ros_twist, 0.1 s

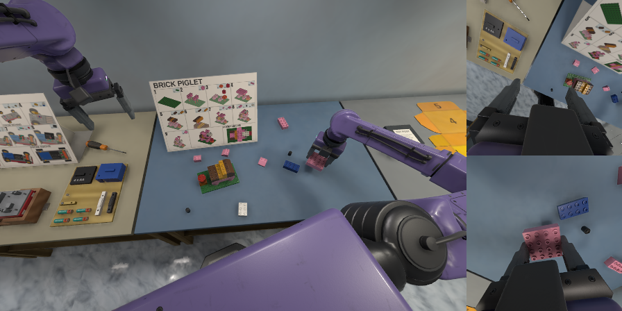R 335 -487 75, 1 0 -100, 83 56 0, 62. L 560 145 340, 0 0 -100, 0 -100 0, 94. Base. Camera 114 -27 695, 50 -21 -84, -38 -92 0

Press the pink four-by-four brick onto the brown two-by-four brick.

right_twist: {linear: {x: 0.066, y: 0.243, z: 0.059}, angular: {x: 0.04, y: 0.02, z: -0.37}}
right_gripper: {position: 0.052}
left_twist: {linear: {x: 0.000, y: 0.000, z: 0.000}, angular: {x: 0.00, y: 0.00, z: 0.00}}
left_gripper: {position: 0.094}
cmd_vel: {linear: {x: 0.000, y: 0.000}, angular: {z: 0.00}}
